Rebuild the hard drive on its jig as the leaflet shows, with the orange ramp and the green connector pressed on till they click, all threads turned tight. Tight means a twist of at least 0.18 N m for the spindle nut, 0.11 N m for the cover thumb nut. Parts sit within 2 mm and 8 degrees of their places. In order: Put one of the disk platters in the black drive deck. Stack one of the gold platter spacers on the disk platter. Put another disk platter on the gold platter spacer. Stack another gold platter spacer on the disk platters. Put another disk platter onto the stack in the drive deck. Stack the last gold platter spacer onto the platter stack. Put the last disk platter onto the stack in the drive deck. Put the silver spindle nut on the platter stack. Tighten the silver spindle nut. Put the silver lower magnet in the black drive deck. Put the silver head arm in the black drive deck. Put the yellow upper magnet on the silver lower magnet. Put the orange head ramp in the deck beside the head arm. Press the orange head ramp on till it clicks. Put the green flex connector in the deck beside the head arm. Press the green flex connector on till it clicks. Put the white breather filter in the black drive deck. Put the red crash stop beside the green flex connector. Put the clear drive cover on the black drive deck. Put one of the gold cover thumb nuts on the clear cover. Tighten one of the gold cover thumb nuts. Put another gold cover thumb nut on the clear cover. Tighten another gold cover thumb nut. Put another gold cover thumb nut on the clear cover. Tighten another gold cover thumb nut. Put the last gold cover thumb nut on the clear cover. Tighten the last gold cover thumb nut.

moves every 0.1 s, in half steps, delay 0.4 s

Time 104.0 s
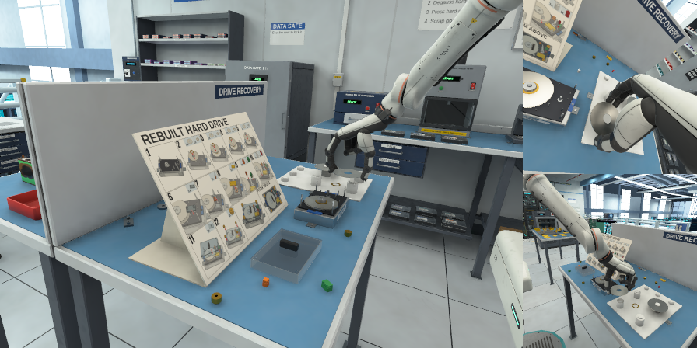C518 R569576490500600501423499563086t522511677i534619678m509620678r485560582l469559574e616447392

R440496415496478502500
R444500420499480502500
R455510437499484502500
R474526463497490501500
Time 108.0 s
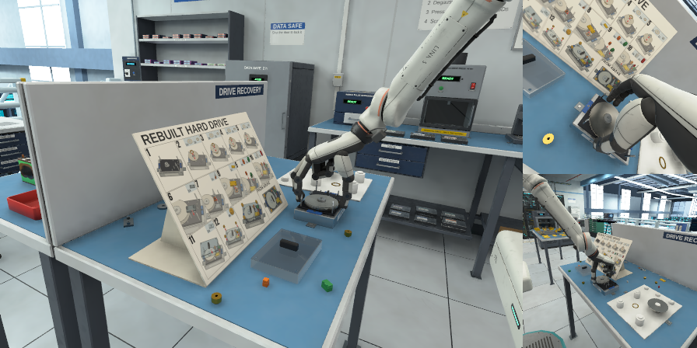C518 R543585453499600500406499534097t522506677i534625678m509625678r486560583l469557576e608444383

R501482498r500500503l500500502
R501470498l500500502
R501462498r500499502l500500502
R502458504498504499500
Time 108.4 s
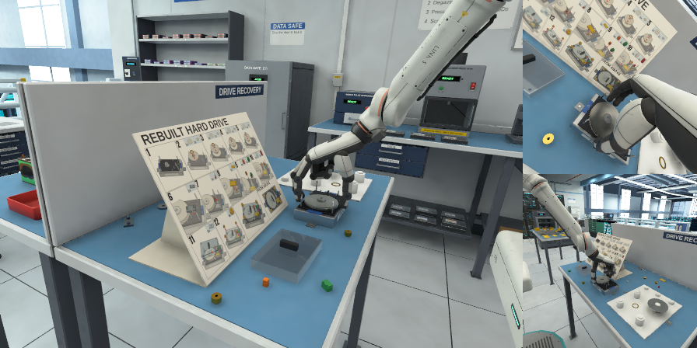C518 R543585453499600500406499534097t522507677i534625678m509625678r486560589l469557580e608444383

R508460514498510499500r500499501l501499501
R508470517501512498500r500499501l501499501
R505486508r500499501l501499501
Rr500499501
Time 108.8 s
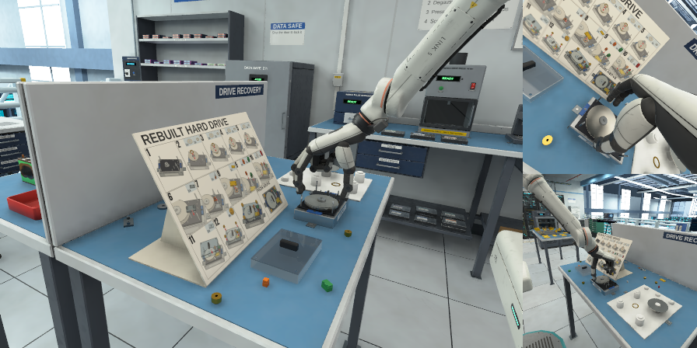C518 R543577453499600500407499536097t522507677i534625678m509625678r486559592l469557583e611442379

R501498498500500500500r500499501
R501498498
Rt499499500i499501500m500499499
Rt500495501i497507501m499482495
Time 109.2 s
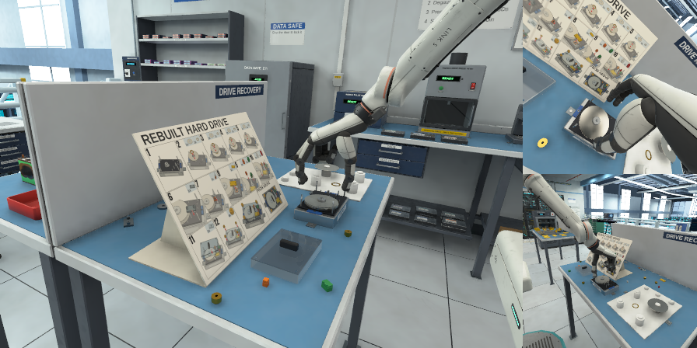C518 R544573455500600500409500540097t522507677i534625678m509625678r486558593l470555584e612441377

Rt500487501i493515501m498451472
Rt500481499i491516500m499444447
Rt500484497i491514497m501460442
Rt500491498
Rt500496499
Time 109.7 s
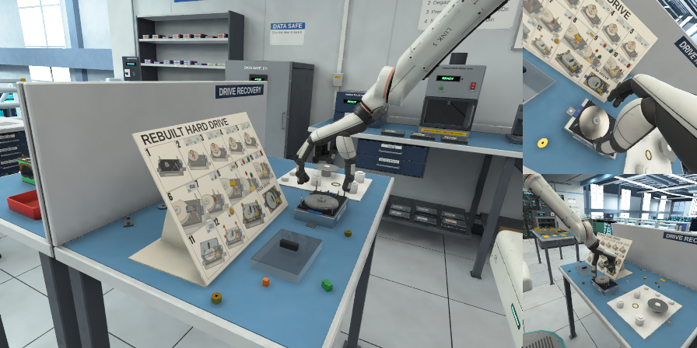C518 R544573455500600500409500540097t521503677i532631679m508613675r486557594l470555584e612441377

Rm501499492
Rm500500493
Rm500500495
hold
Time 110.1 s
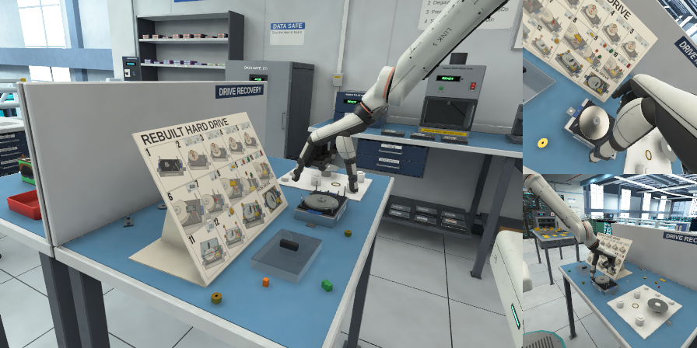C518 R544573455500600500409500541099t521485675i522648676m508562613r486557594l470555584e612441377

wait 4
R512498522498518499500t500505501i500488502
R525496546498534496500t500511501i500482502
R529496556498540496500t500512501i500484501
R528496553498542496500t500513500i500488500
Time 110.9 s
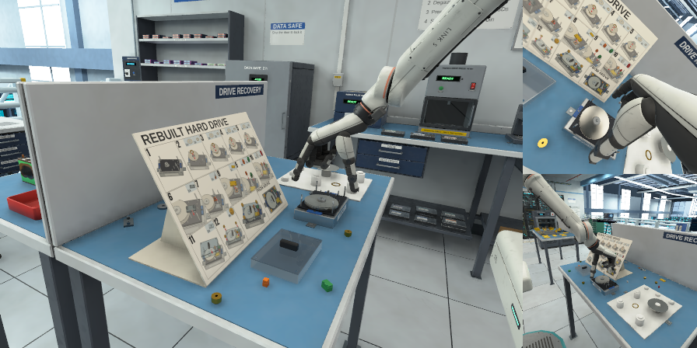C518 R544573455500600500409500540099t521484675i521648676m508562606r486557594l470555584e612441377

R528496553498542496500t500512500i500488500
R524496548499536497500t500513500i500487500
R523498543501534498500t500513500i500488498
R522498540502532497500t500512500i500488490
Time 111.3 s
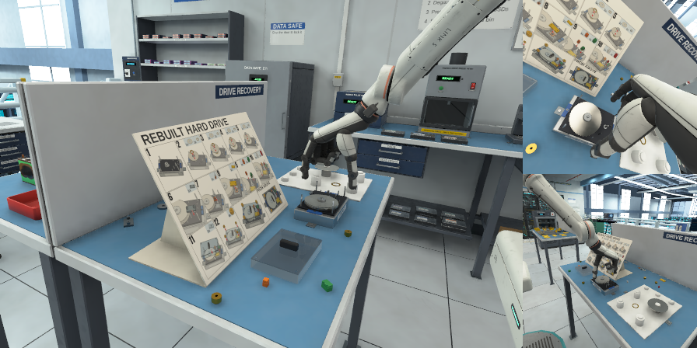C518 R548573463502600498419503558080t522495677i521631678m508562606r486557594l470555584e612441378

R521498539500530496500t500510499i501488482
R521498539499532497500t500509494i502489482
R522502540499532497500t500510487i502490489
R522502540501532498500t501509485i501496496
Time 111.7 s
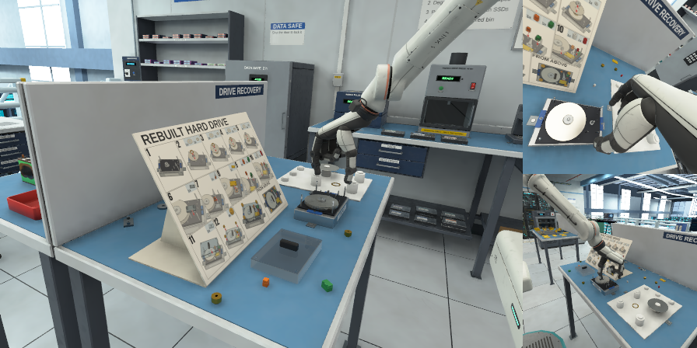C518 R553573474502600495439505579057t522510677i522616677m508562606r486557594l470555584e611442380

R522504540501534498500t500504490i500497499
R522504540501534498500t501506490i500498500
R525508544502538497500
R525514546504544498500
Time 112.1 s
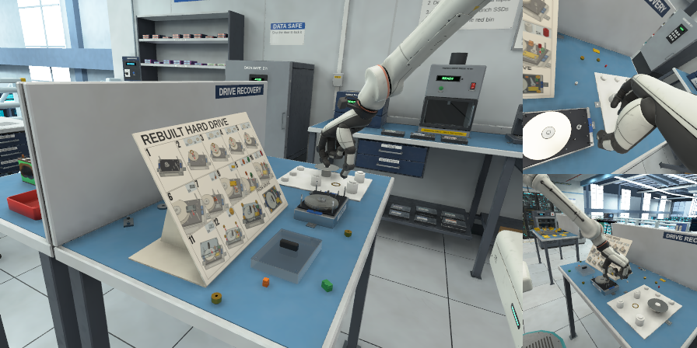C518 R558573484502600493462507592033t522526667i524598657m508562606r486557594l470555584e609445385

R524516548504546498500t501502499
R523526550507552497500t501502500
R523536554509560496500t500503500
R518546554510562495500t500503500
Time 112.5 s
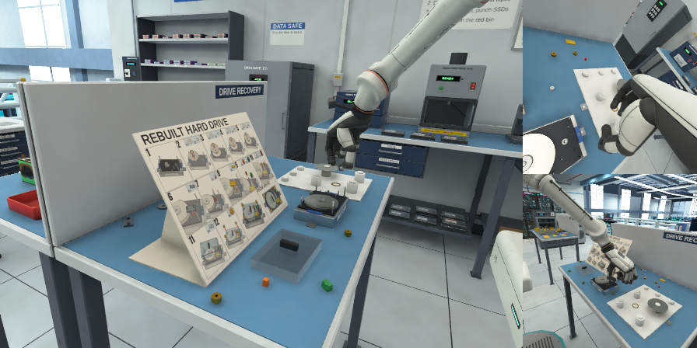C518 R562575493500600492489508599025t523533655i524596657m508561605r486557594l470555584e607448390

R513550551509558494500
R510552541509550494500
R507546530509538494500
R504530517506522494500
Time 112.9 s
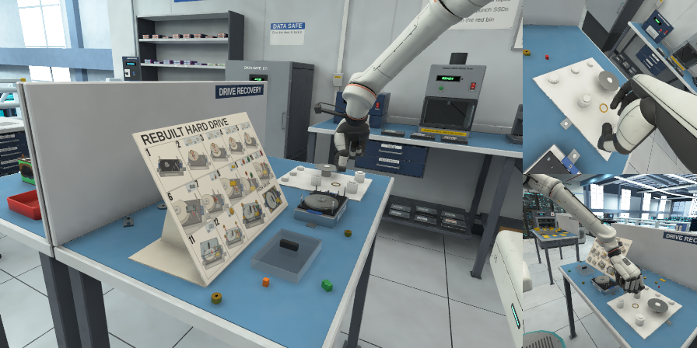C518 R566581503498600495524505597022t524535655i524596657m508561605r486557594l470555584e602454397

hold
hold
hold
hold
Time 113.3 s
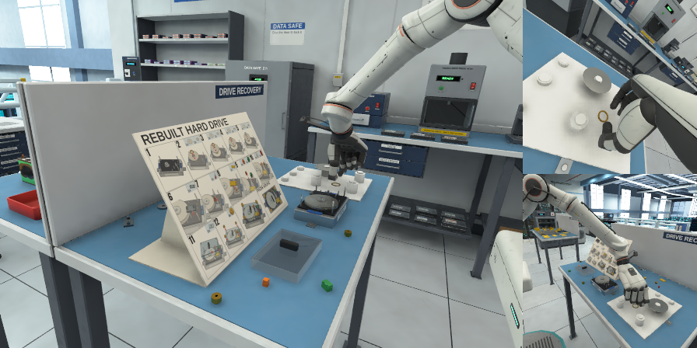C518 R569591513501600501558499582020t524537655i524596657m508561605r486557594l470555584e594467408

R501510498502502501500
R501520498
R499520497
R498512499
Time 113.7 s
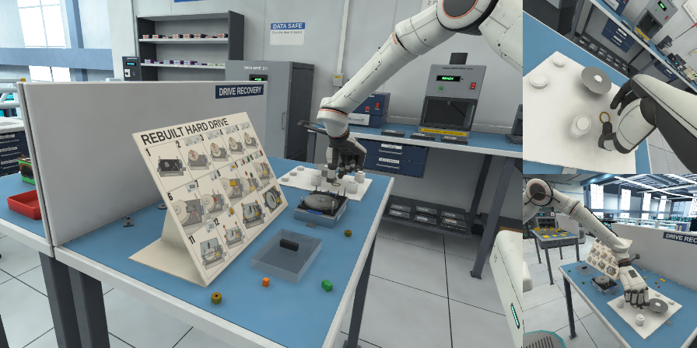C518 R569593514502600502561497580020t524537655i524596657m508561605r486557594l470555584e593470409

hold
hold
R502500497
hold
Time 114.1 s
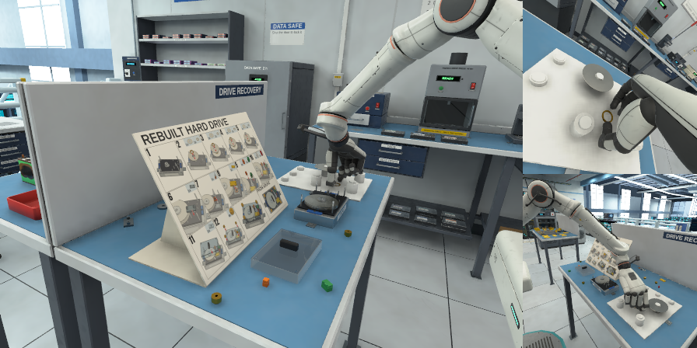C518 R569597514502600502561497579020t524537655i524596657m508561605r486557594l470555584e592471410

hold
Rt501504500i501495500
hold
Ri501495500
Rt500502500i500495500
Rt500502500i500495500
Rt500502500i500495500
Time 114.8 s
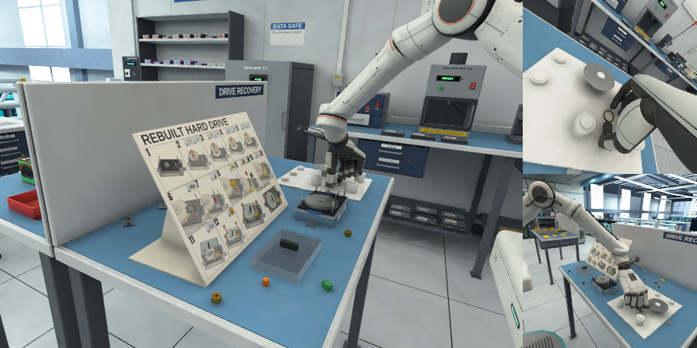C518 R569597514502600502561497579017t524539655i524594657m509561605r486557594l470555584e592472410

Rt500499500i500499500
Rt500504498i501495497m500500498r500500498l500500499
Rt501511496i502489495m500500496r500500496l501500496
Rt502516494i503485493m500500495r500500496
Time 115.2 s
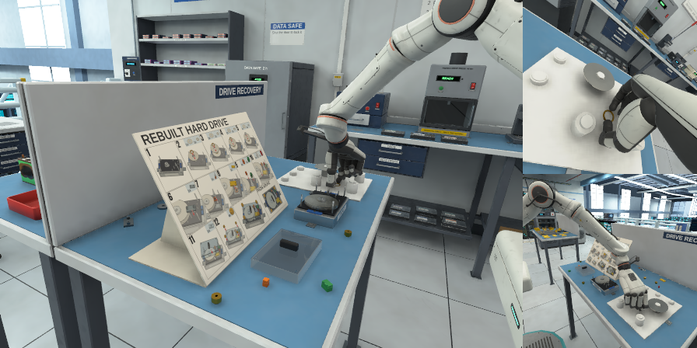C518 R569597514502600502561497579012t524542655i525589657m509561605r486557594l470555584e592472410

R501494498m500500495r500500496l501501496
R501486498t502517493i503483492m500500495r500500496l501501496
R499478494t501515494i502485493m500500496r500500496
R495472485499500502500t501511496i501489496m500500496r500501496l500501497
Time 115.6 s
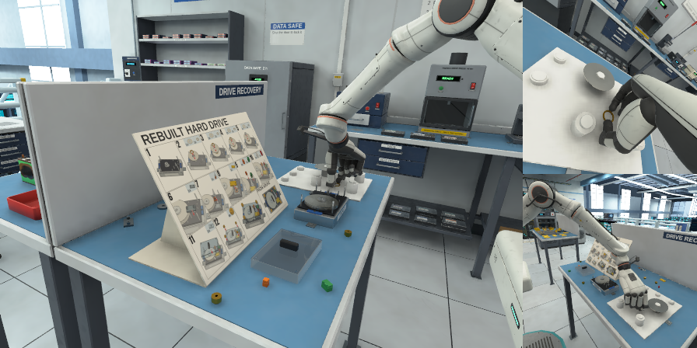C518 R569597514502600502561497579012t524542654i525588656m509561602r486557591l470555582e592472410

R491470473t501508497i501492497m501500496r500501496l500501497
R485466463m501500496r500501496l500501497
R479460447497502501500i501492496m500500496r499501496l500501497
R474454432t500509497i501491496m500501497
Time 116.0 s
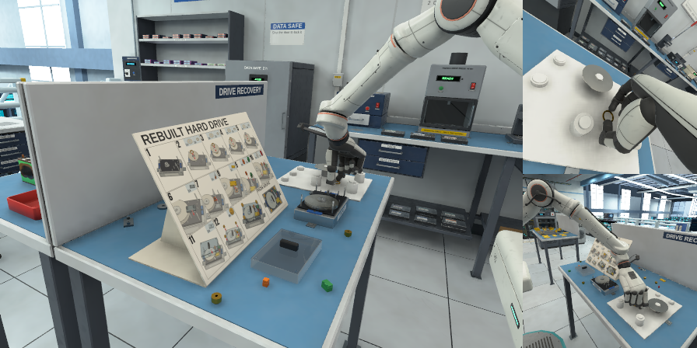C518 R568594513502600502561497579012t525542655i525588657m509561596r486557586l470556577e592470409

R468454419496502502500t501511496i502490495m500502498r499502498l500501498
R464458410t501512495i502488494m500502498l500501499
R460466405t501514494i502487493r500502499
R460476402498502499500t501516493i502485492r500502499
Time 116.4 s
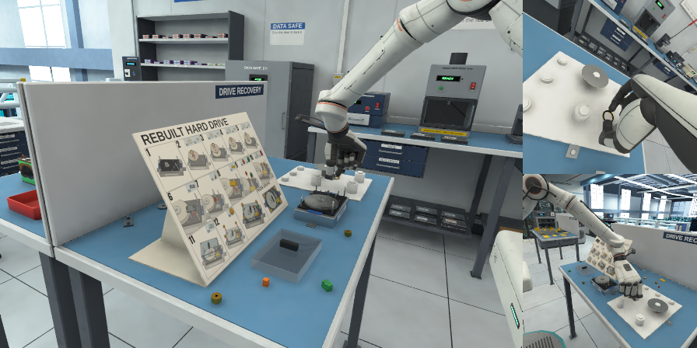C518 R565587504501600501562498579012t525542655i525588657m509562591r486558581l469558573e592464403

R459486399t501517493i503484492
R459492399498502499500
R460500402501502498500
R459504404
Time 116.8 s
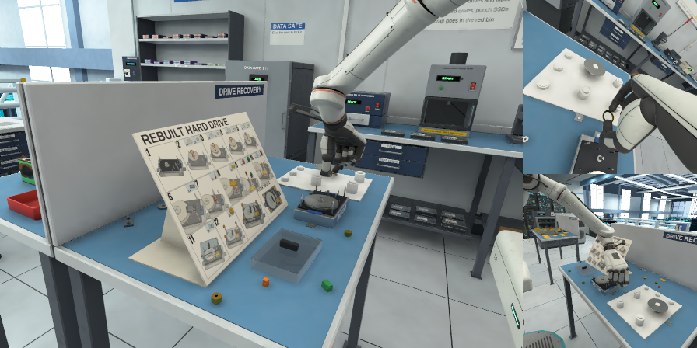C518 R557579485500600501563499578013t525542655i525588657m509564589r486560580l469559572e593454391

R465510420498502499500
R478518441498502499500
R489528465498500499500
R495532485
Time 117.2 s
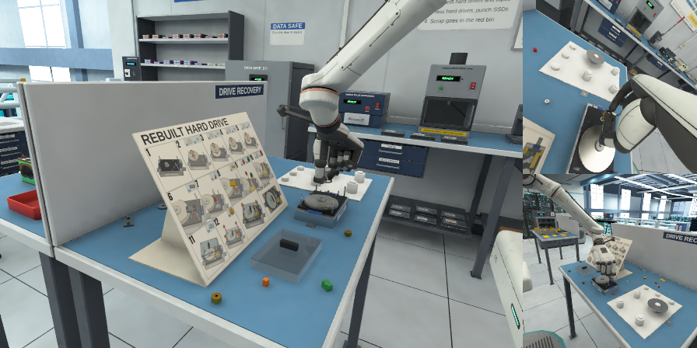C518 R548578464501600503564497577013t524542655i525588657m509564589r486561579l469559572e591449380

R499524497t502516493i503485492
R502512501t501511496i502489495r500501499
Rt501508496i501492496
hold
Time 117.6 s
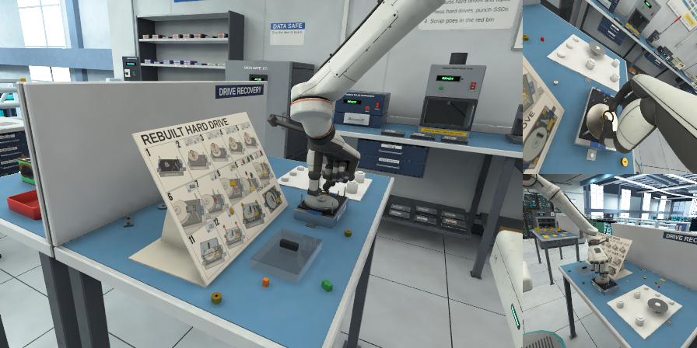C518 R543582453502600504564496577013t524542655i525588657m509564589r486561579l469559572e587449376

hold
Rt501508497
hold
hold
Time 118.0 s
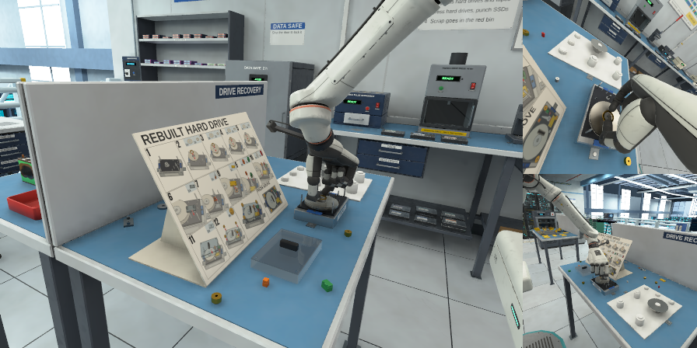C518 R543585453502600503564496577013t525542655i525588657m509564589r486562579l469559572e586451377

hold
R503498499
hold
hold
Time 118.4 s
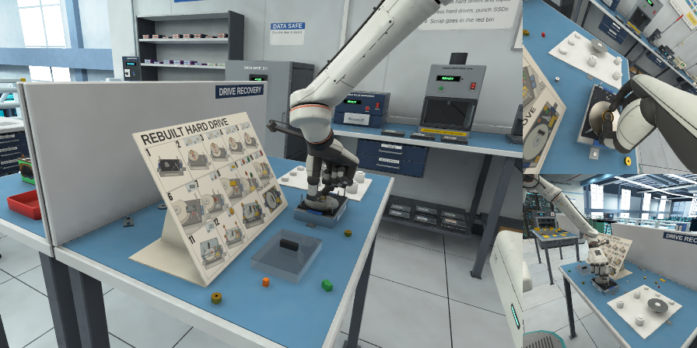C518 R543585453502600503564497577013t525542655i525588657m509564589r486562579l469559572e586451377

R507500500
R509502501
R507502500
hold
R503502499
R501504498
R501504498
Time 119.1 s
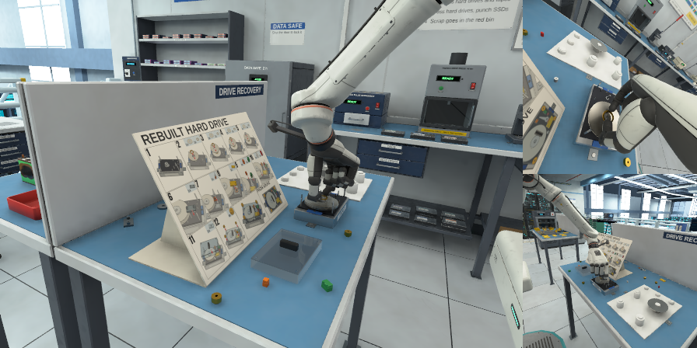C518 R544585453502600503564497577013t525542655i525588657m509564589r486562579l469559572e586450377

R501504498
hold
hold
hold
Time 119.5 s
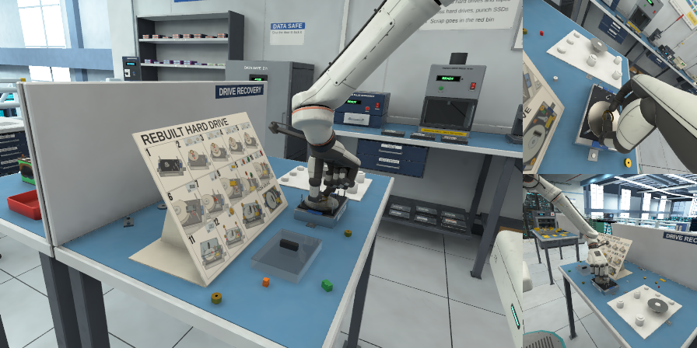C518 R545586453502600503564497577013t525542655i525588657m509564589r486562579l469559572e586451378

hold
hold
Rt500504498i501496498
Rt499500500i500499500
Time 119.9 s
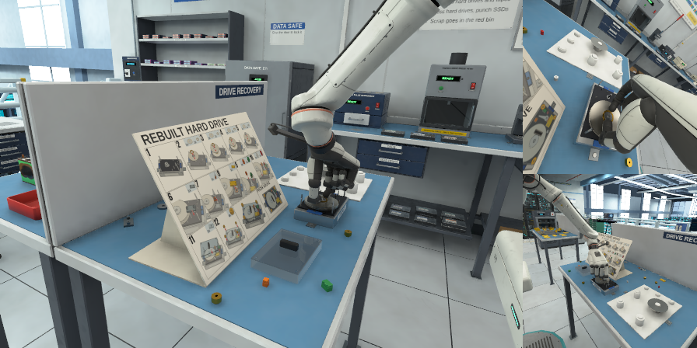C518 R544587453502600503564497577013t525542655i525588657m509564589r486562579l469559572e585451378

Rt500499500i500501500
Rt500498500i500502500
Rt500497500i499503500
Ri499505500m500498507r500499502l500499502
Rt500499500m500497510r500497509l501497508
Rt500501500m500499512r500498506l501498505
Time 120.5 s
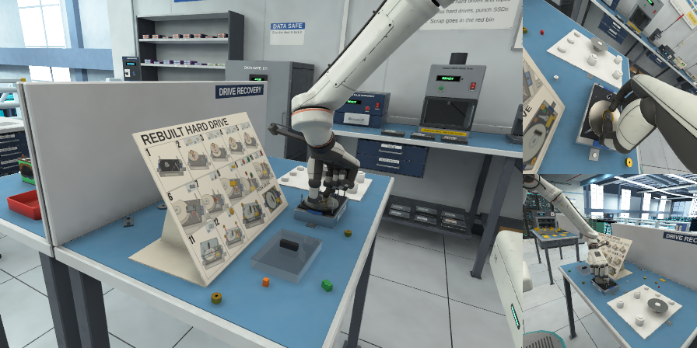C518 R544587453502600503564497577013t525541655i525588657m509564589r486562579l469559572e585451378

Rm500500509r500498509l501498508
Rm500501506r500498507l501499506
hold
hold
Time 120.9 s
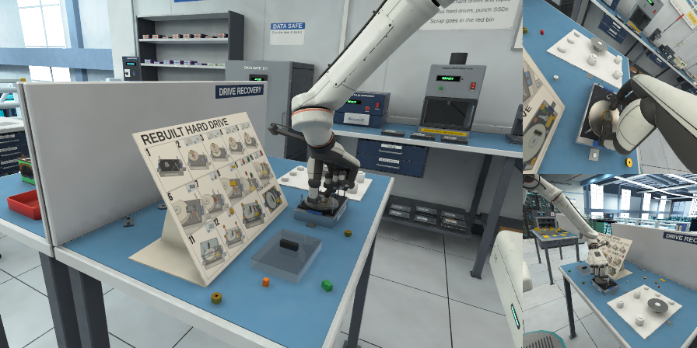C518 R544587453502600503564497577017t524538655i524593657m509561597r486559585l469557577e585451378

R503492499m500500501r500500501l500500501
R503482499
R503470499
R501460498
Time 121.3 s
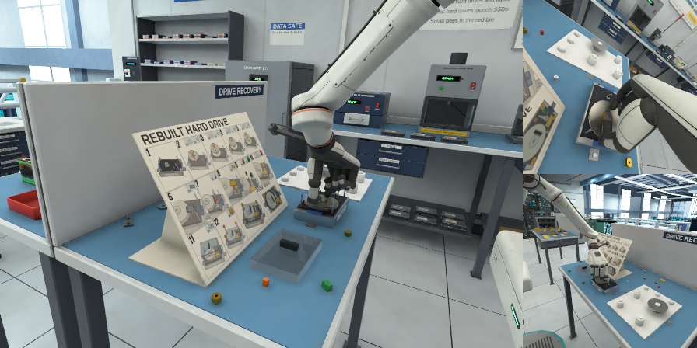C518 R544587453502600503564497577017t525540655i524594657m509562604r486557592l470555584e585451378

R504454512
R510450537496502502500
R512462541
R508482521
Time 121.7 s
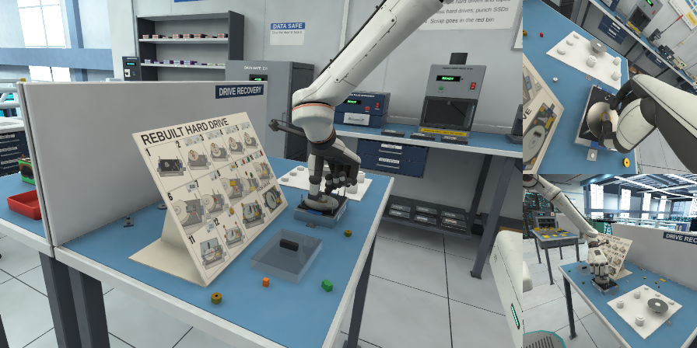C518 R545583453502600503564496577017t525540655i524594657m509562605r486557593l469555584e587450377

R502496504
hold
hold
Rt500499501i500502502m499500501
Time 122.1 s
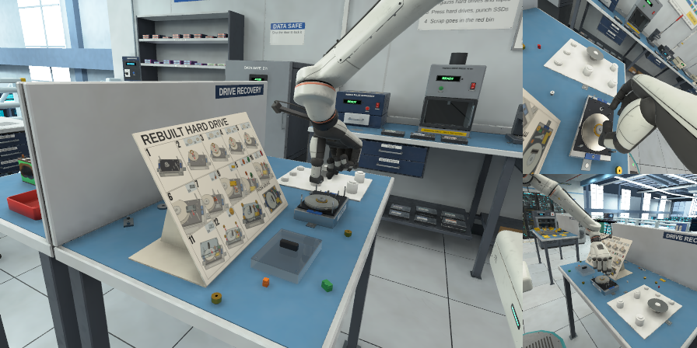C518 R546574459501600501565499576017t525540655i524594657m509562605r486557593l469555584e591447376

Rt500491511i499513513m499501514
Rt499471521i502532521m497520549
Rt498455519i507545516m497552566
Rt498458509i508537506m501582553
Rt498475500i508520499m503560522
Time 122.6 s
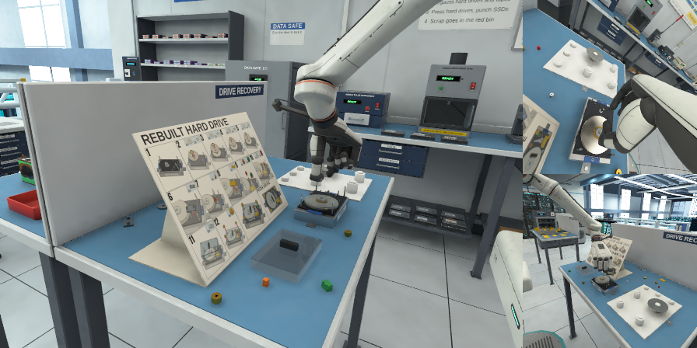C518 R546574459501600501565498576018t525539656i524595659m509562606r486557593l469555584e591447377

Rt499489498i504507499m503535503
Rm501513500
Rm500508500
hold
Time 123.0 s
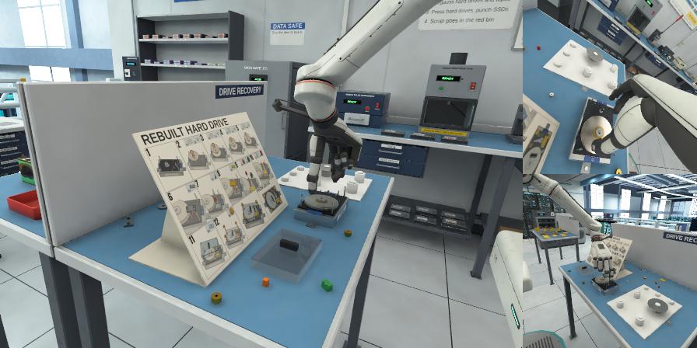C518 R546574459501600501565498576110t523496677i529642678m506612675r486557593l469555584e591447377

R507496519499502502500t500505501i500492501m500493500
R517492553t500510501i500486501m500488500
R524492583498504503500t500513501i500487500m500488500
R526494599498504503500t500513500i500489500m500488500
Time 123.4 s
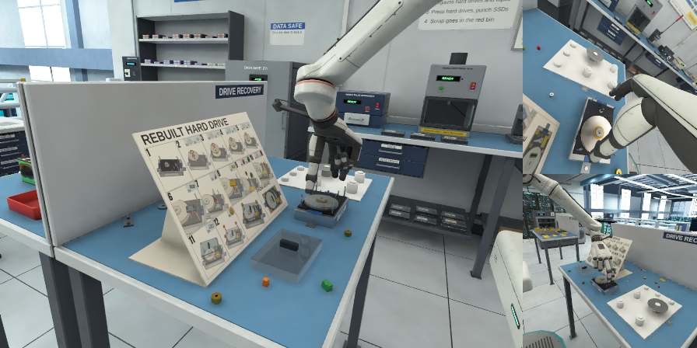C518 R546574459501600501565498576136t522485675i533649677m509648678r486557593l469555584e591447377

R527496601499504502500t499506500i500496500m500495500
R527498601500504500500t499505500i500496500m500495500
R527502604503504499500t500504500m500499500
R527504604503506499500t501513501i500495501m500495500r500500498l501500498
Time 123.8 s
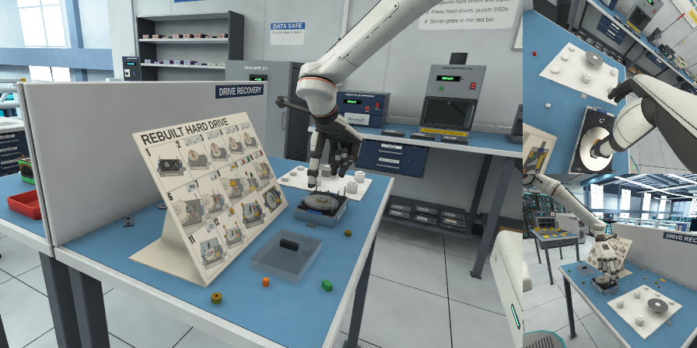C518 R549573473499600499567501574117t522497677i533634678m509637678r486557593l469555584e591451385

R527506601t500502500i500499500m500499500r500500501l501500500
R527508601504504500500t500498500i500501500m500499500
R527510601506506499500l500500501
R525510603
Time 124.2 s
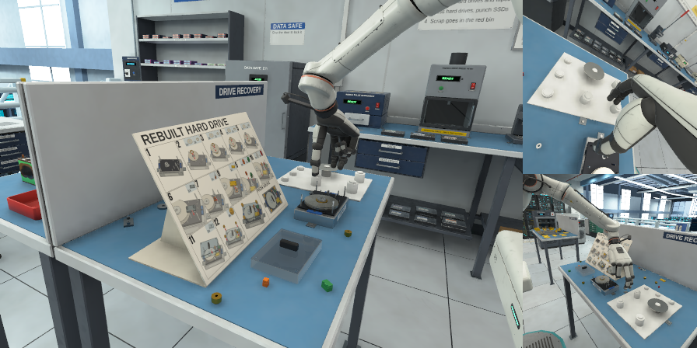C518 R554573492499600498569502573105t521503677i533629678m509631678r486557593l469555584e590457394

R524510595506504499500
R522510586506504499500
R517510572
R512510557504502500500
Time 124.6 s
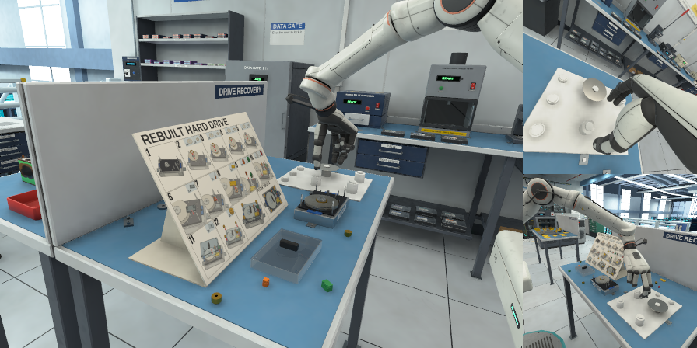C518 R560576518500600498572501570102t521505677i533628678m509629678r486557594l470555584e589475411

R507506535504502500500
R503500514
hold
hold
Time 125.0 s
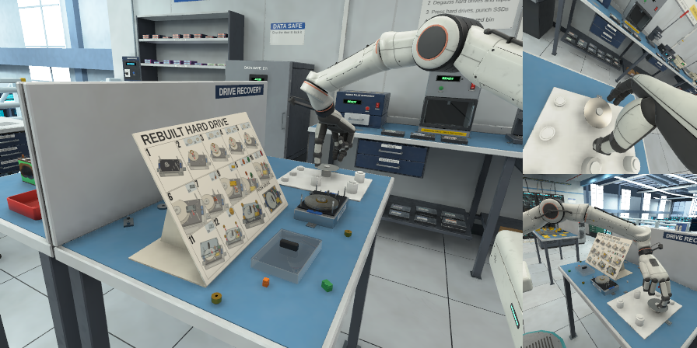C518 R564578534501600499573500568103t521505677i533629678m509629678r486557594l470555584e589489419

hold
hold
hold
hold
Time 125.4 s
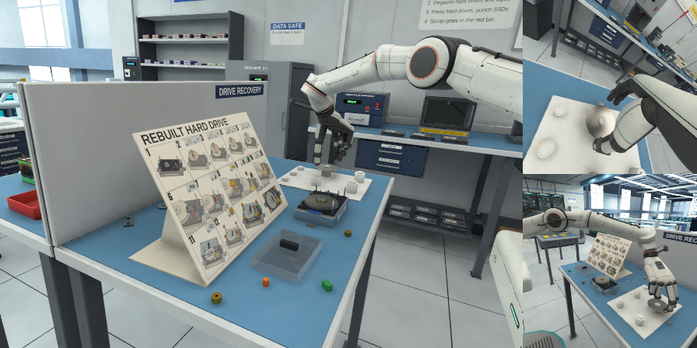C518 R564579540501600500574499567103t521505677i533629678m509629678r486557594l470555584e589495422

hold
R500496496
hold
R499496497
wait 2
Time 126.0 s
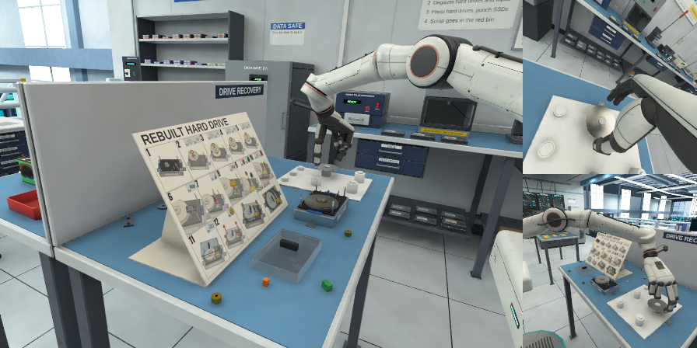C518 R564579540501600501574499567103t521505677i533629678m509629678r486557594l470555584e589495422

R500510496
R498522496
R498526496
R499520497
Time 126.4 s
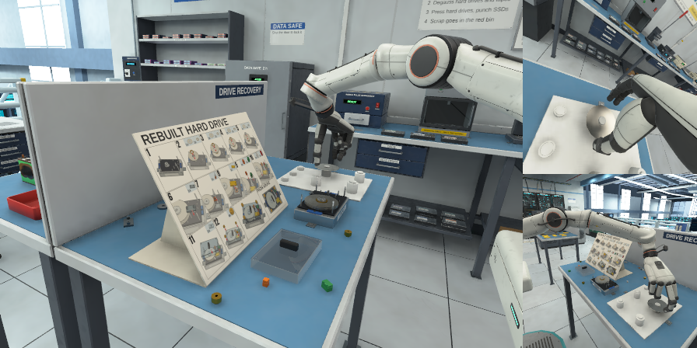C518 R564579539501600501574499567103t521505677i533629678m509629678r486557594l470555584e589495422

R502514497
R502512497
hold
hold
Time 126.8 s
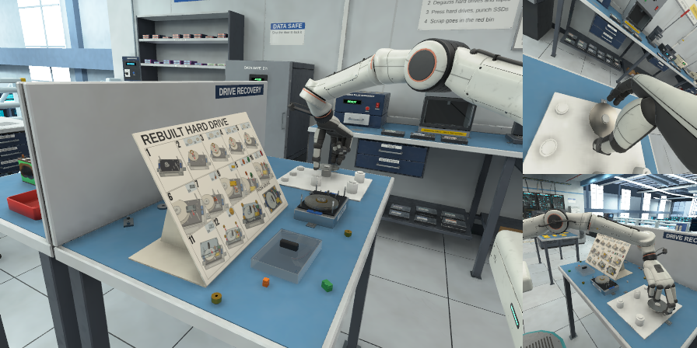C518 R564584539501600501574499567103t521505677i533629678m509629678r486557594l470555584e588497422

hold
hold
hold
Rt500504500i500496500m500495500
